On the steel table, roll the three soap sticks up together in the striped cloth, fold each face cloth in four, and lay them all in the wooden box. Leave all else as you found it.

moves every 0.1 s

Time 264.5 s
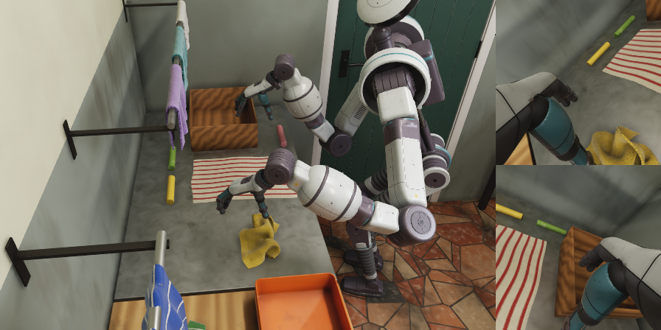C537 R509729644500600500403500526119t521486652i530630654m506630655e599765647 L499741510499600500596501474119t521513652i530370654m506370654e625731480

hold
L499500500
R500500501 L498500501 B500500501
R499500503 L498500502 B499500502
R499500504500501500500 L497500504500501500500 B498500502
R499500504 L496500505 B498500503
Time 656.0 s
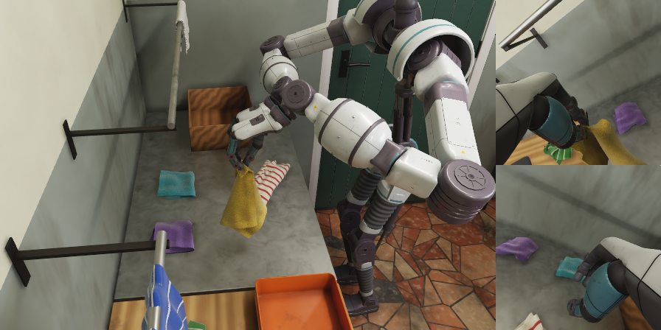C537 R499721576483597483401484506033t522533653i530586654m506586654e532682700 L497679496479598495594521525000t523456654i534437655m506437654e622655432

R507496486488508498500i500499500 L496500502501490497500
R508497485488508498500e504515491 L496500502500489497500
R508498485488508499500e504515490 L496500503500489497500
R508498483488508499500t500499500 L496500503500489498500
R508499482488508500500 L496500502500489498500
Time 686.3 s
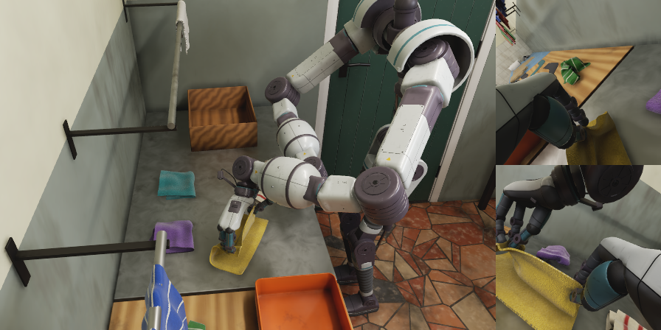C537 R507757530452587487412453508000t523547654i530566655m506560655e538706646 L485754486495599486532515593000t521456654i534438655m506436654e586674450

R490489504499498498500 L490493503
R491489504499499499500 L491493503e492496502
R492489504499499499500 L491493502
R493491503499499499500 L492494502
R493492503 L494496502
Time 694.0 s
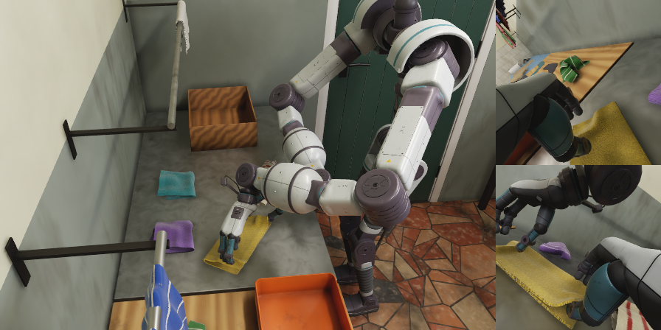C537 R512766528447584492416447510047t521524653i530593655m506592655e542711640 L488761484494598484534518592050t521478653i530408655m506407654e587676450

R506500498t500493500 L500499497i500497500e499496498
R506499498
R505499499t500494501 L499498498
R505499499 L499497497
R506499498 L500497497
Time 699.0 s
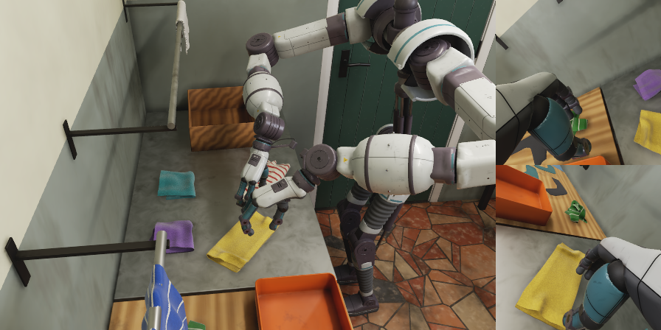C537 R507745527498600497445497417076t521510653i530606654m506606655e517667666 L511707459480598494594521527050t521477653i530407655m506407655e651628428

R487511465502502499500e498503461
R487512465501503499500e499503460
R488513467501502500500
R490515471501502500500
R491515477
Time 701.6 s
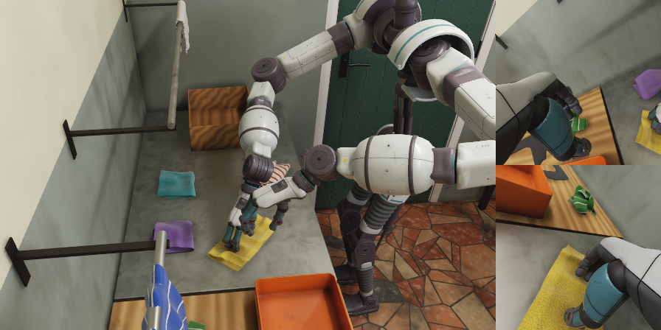C537 R498769503500600500442500419064t521515653i530600654m506600654e522680634 L511707459480598494594521527050t521477653i530407655m506407655e651628428

Rt500504500i500495500m500495500
Rt500504500i500495500m500495500
Rt500504500i500495500m500495500
Rt500504500i500495500m500495500
Rt500505500i500495500m500496500
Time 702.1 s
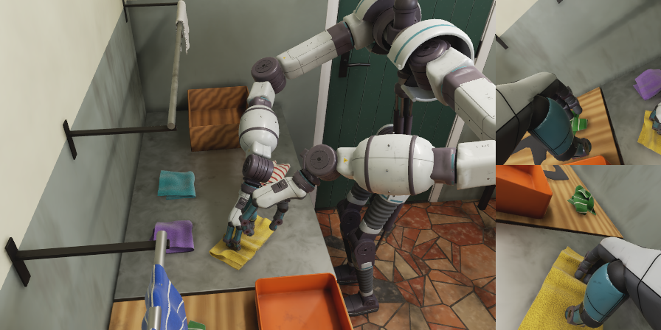C537 R498769503500600500442500419053t521519653i530593654m506592654e522680634 L511707459480598494594521527050t521477653i530407655m506407655e651628428

Ri500496500m500496500
Rt500505500i500496500m500496500
Rt501505500i500496500m500496500
Ri500496500m500496500
Rt500505500i500496500m500496500
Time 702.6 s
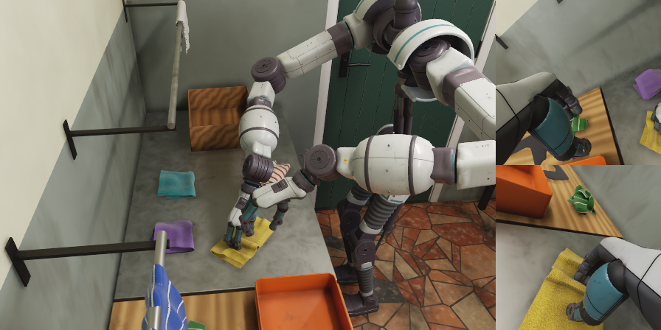C537 R498769503500600500442500419042t521524653i530587654m506586654e522680634 L511707459480598494594521527050t521477653i530407655m506407655e651628428

Rt500505500i500496500m500496501
Rt500505500i500496500m500496501
Rt500505500i500495500m500496500
Rt500506500i500495500m500495500
Rt500506500i500495500m500495500
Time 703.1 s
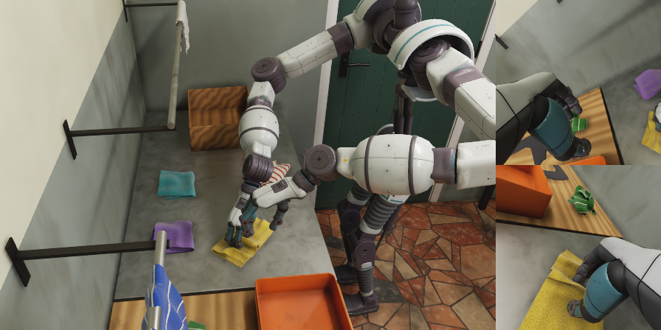C537 R498769503500600500442500419030t521530653i530581655m506580654e522680634 L511707459480598494594521527050t521477653i530407655m506407655e651628428

Rt500506500i500495500m500495500
Rt501506500i500495500m500495500
Rt501506500i500495500m500495500
Rt500506500i500495500m500495500
Rt500507500i500495500m500495500
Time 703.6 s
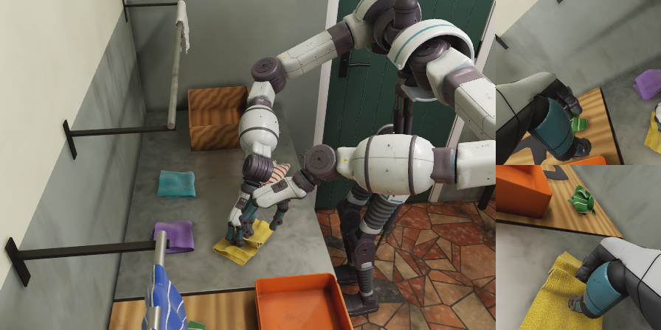C537 R498769503500600500442500419016t521537654i530574655m506573655e522680634 L511707459480598494594521527050t521477653i530407655m506407655e651628428

Rt500507500i500494500m500495500
Rt500508499i500494500m500495500
Rt500503499i500493500m500494500
Ri500497499m500494499
Rm500496499
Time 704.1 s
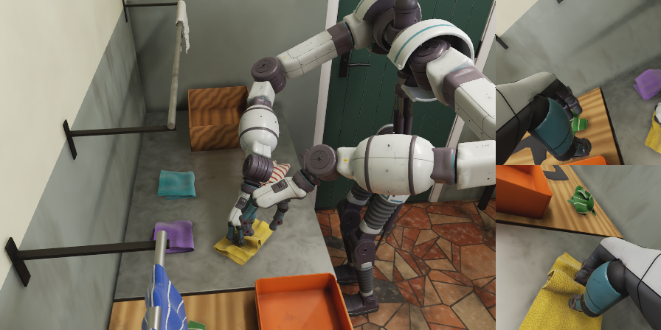C537 R498769503500600500442500419011t521537654i530570656m506567655e522680634 L511707459480598494594521527050t521477653i530407655m506407655e651628428

Rt501515497i500491497m500496498
Rt502524493i500485495m501494496
Rt503530490i499481493m501492495
hold
hold
R500499501
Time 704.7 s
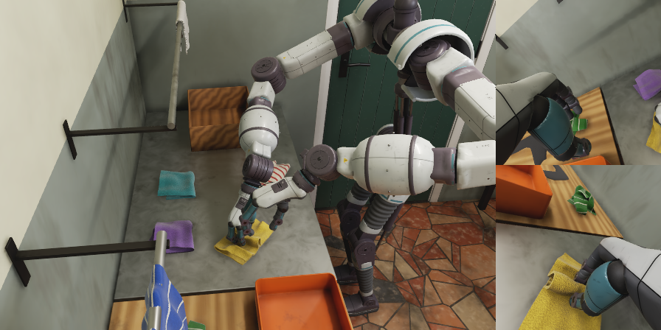C537 R498769503500600500442500419007t520540654i529568655m506568654e522680634 L511707459480598494594521527050t521477653i530407655m506407655e651628428

R500494501
R500487501e496490502
R500482500e495487502
R500478500e494486503
R501478500e494488503
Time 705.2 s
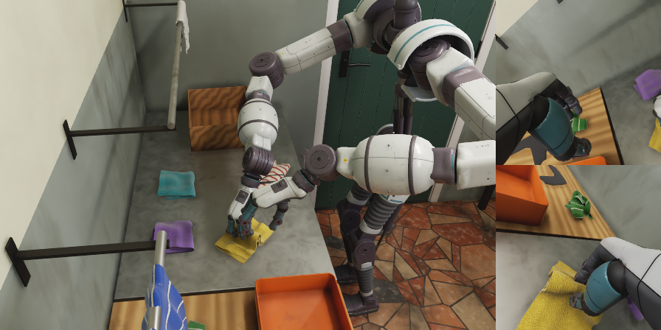C537 R498761503500600500442500419007t520540654i529567655m506567654e520675636 L511707459480598494594521527050t521477653i530407655m506407655e651628428

R500477500e494487504
R499477500e495487503
R500478500e496488503
R500478500500501500500e496489503
R498476501499503500500e496489504
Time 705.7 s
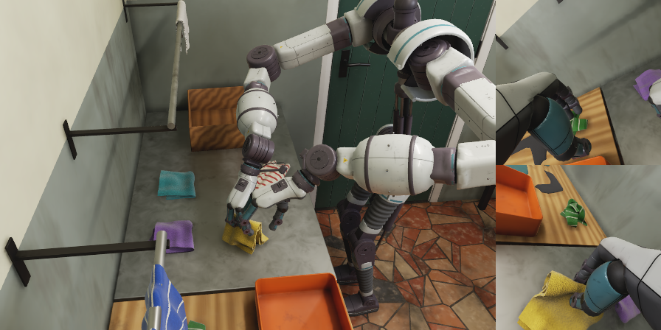C537 R498748503499600500441499419007t520541654i529567655m506567654e517669637 L511707459480598494594521527050t521477653i530407655m506407655e651628428

R497477501498505501500e496491505
R496477502498506501500
R495479501498507501500
R494481501498507502500
R494487501499507502500
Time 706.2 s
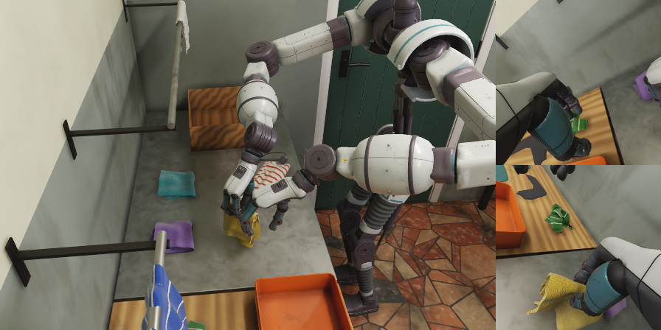C537 R495737504497600496432495427006t519541654i529567655m506568655e516665640 L511707459480598494594521527050t521477653i530407655m506407655e651628428

R491490502499508502500
R488491502498510502500
R486493503498511503500
R484494504498512503500e501501498
R482493504498513503500e501500497
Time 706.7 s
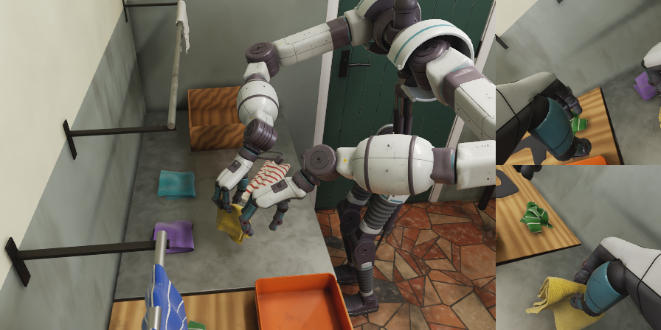C537 R487733506492599494419490442006t518541653i529567655m506569655e516666640 L511707459480598494594521527050t521477653i530407655m506407655e651628428

R481494504498513504500e501501496
R482497503498513504500e502504495
R482498503498512504500e502504494
R483498503498512504500e502503494
R485500504498511504500i500483493
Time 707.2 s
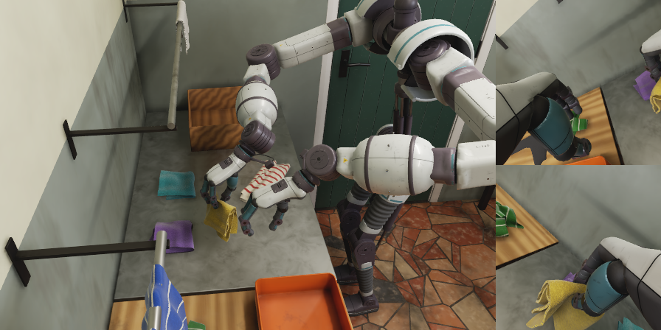C537 R477731507484598493409482462006t517541653i529567655m506569655e517667637 L511707459480598494594521527050t521477653i530407655m506407655e651628428

R486502503499511505500
R486501503499512505500
R487501502499512505500
R486502503499511506500
R488502502499510506500
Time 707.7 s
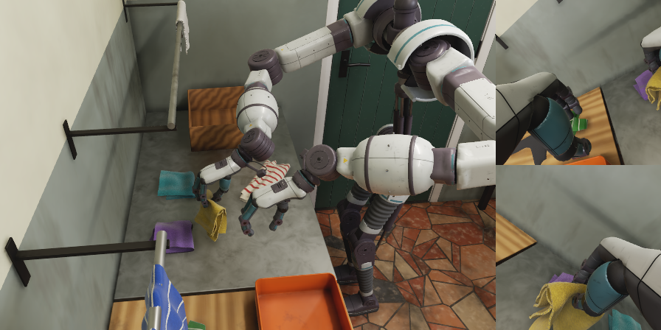C537 R469732509474596495405474481006t516542653i530566655m506570655e519670632 L511707459480598494594521527050t521477653i530407655m506407655e651628428

R490502502499509505500
R492501502500507503500
R494501502500505502500e504506494
R497501500500503502500e503506497
R500501500e502504499
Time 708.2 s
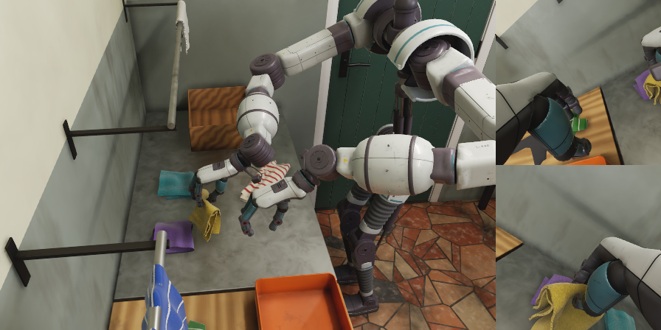C537 R466732510470595497405469491006t515542653i530566655m506570656e521673628 L511707459480598494594521527050t521477653i530407655m506407655e651628428

hold
hold
hold
hold
hold
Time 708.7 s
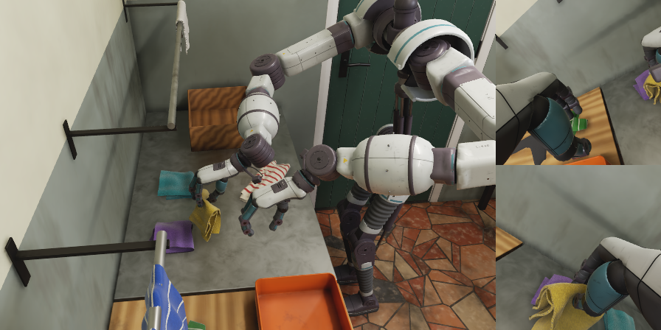C537 R466732510469595497405469491006t515542653i530566655m506570656e521674628 L511707459480598494594521527050t521477653i530407655m506407655e651628428

hold
hold
hold
hold
hold
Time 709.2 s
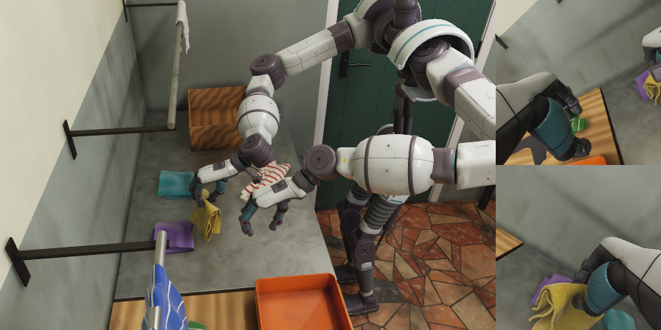C537 R466732510469595497405469491006t515542653i530566655m506570656e521674628 L511707459480598494594521527050t521477653i530407655m506407655e651628428

hold
hold
R502503500500500503500e502507501
R504506500499500505500e505514502
R506510501499500507500e508519502
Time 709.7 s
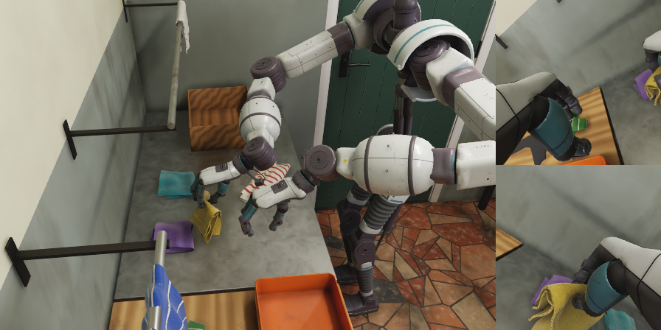C537 R467734510465594496407465491006t515542653i530566655m506570656e522676629 L511707459480598494594521527050t521477653i530407655m506407655e651628428

R506509501499500508500e509519502
R509512501499500508500e512524502
R511514501499500508500e513528502
R513513501499500508500e511523502
R514513501500500508500
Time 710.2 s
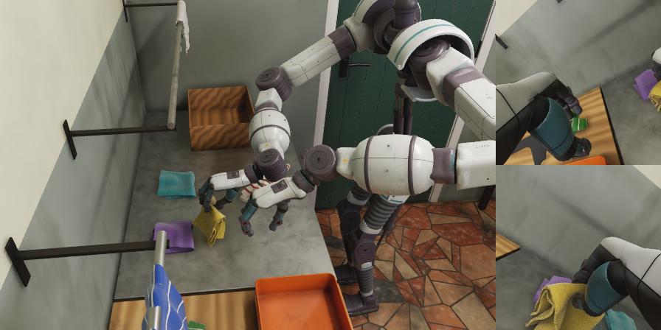C537 R472740510452588495413452491006t516542653i530566655m506571656e527688630 L511707459480598494594521527050t521477653i530407655m506407655e651628428

R515512501500500507500
R515512502499500505500
R515511502499501504500
R515510502500501503500
R516509501500500503500
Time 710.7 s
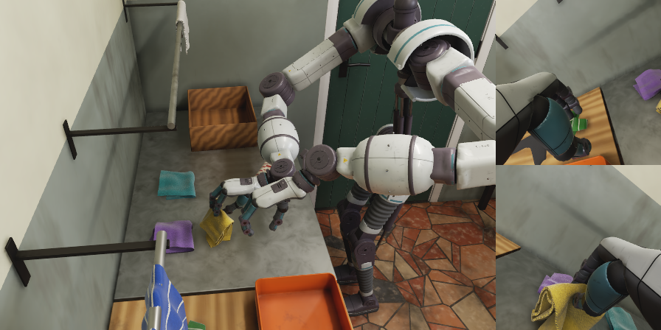C537 R480745511445584495417445492006t516542653i530566655m506571656e531694630 L511707459480598494594521527050t521477653i530407655m506407655e651628428

R515509501e503505500
R516509502500500502500e503505500
R515508501e504506499
R516509501500500501500
R515509501e510515502
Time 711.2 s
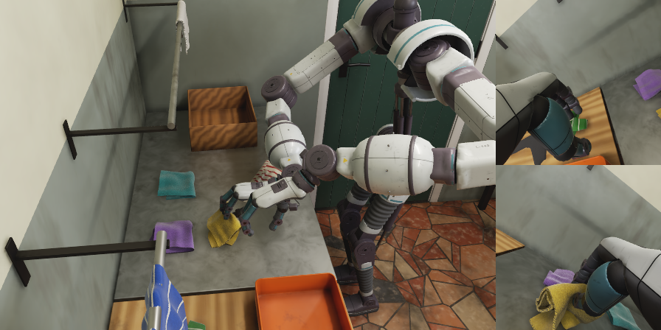C537 R488749512443582494419443492005t516542653i530566655m506570656e533697631 L511707459480598494594521527050t521477653i530407655m506407655e651628428

R515510502e515521504
R515511502e514519503
R514509502e509511501
R515511501e507508500
R515512501e506507500
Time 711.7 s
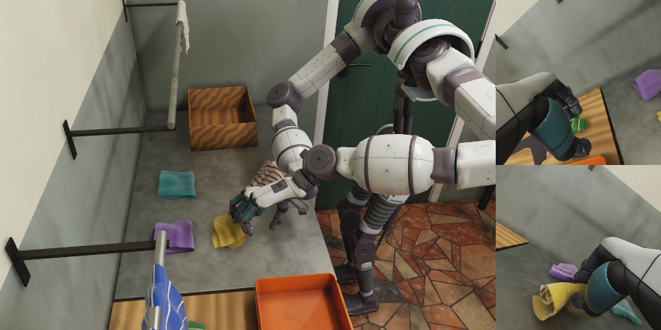C537 R496755513443582494418443491005t516542653i530566655m506570656e539705632 L511707459480598494594521527050t521477653i530407655m506407655e651628428

R514511501
R513509501
R513510501
R513510501
R512510501e511513502
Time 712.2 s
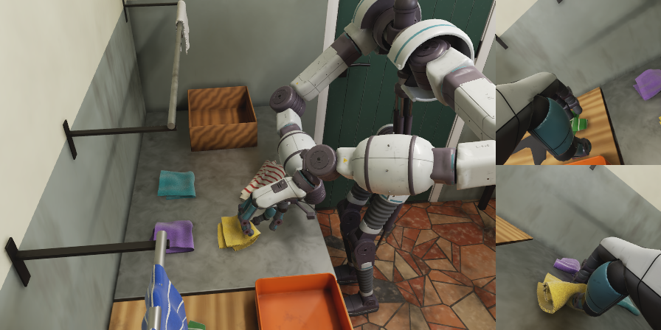C537 R503760513443582494419443492005t516542653i530566655m506570656e542709632 L511707459480598494594521527050t521477653i530407655m506407655e651628428

R512510501e516518503
R512511502e515516503
R510509502
R509508501
R508508501
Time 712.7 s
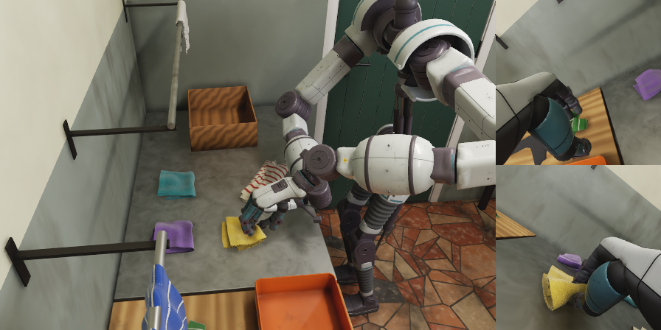C537 R508765514443582494419443492006t516542653i530566655m506570656e548716633 L511707459480598494594521527050t521477653i530407655m506407655e651628428

R506505500
R503503500
hold
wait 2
Rt507522493i499487494m500491495
R501499500t506506498i499503499m500504498
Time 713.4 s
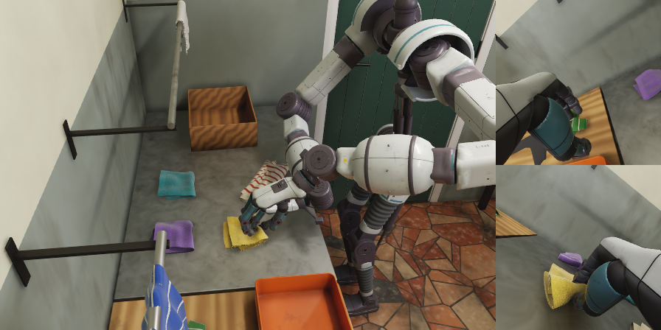C537 R509766514443582494418443492006t516542653i530567655m505571656e549717632 L511707459480598494594521527050t521477653i530407655m506407655e651628428

R502499500t506488500i499518500m500513498
R503499501t505481501i500522500m500518499
R503500501t503480500i500522499m500517500
R504500500t501489500i500511499
R504499500t500496500i500503500m500504500
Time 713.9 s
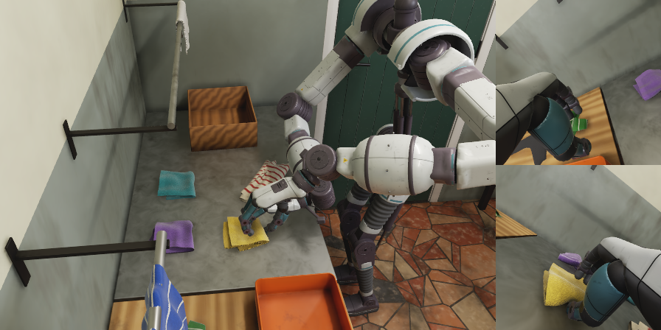C537 R511766514443582494419443492048t522525653i530593654m506593654e550717633 L511707459480598494594521527050t521477653i530407655m506407655e651628428

R505499500
R504499501
R505499501
R505499501
R506498500500500499500e499499499
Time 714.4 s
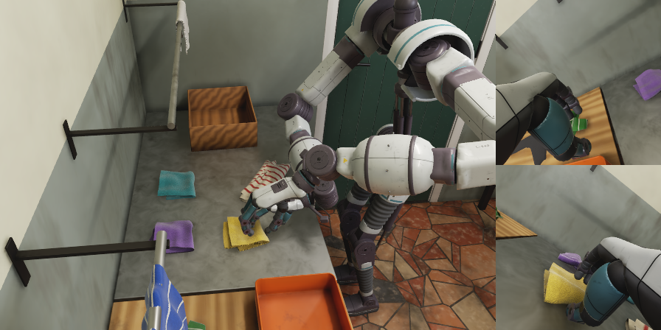C537 R514765515443582494418443492049t521523653i530592655m506593654e550718633 L511707459480598494594521527050t521477653i530407655m506407655e651628428

R507497500t500501500e498498499
R507497500500500498500
R506497501
R506495501501500498500
R506490501501500496500
